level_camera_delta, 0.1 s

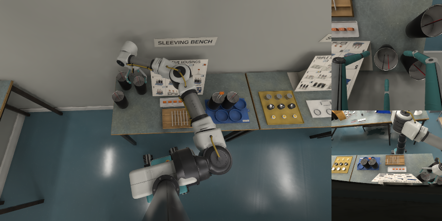R -208 979 632, 0 100 0, -88 0 47, 117, tips 0 -65 199, 56 32 200, -56 33 200. Base. Camera 1158, 0 93 36, 100 0 0

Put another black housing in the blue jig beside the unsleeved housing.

R501525499500501500494t500504500i497499500m503498500 B500500500
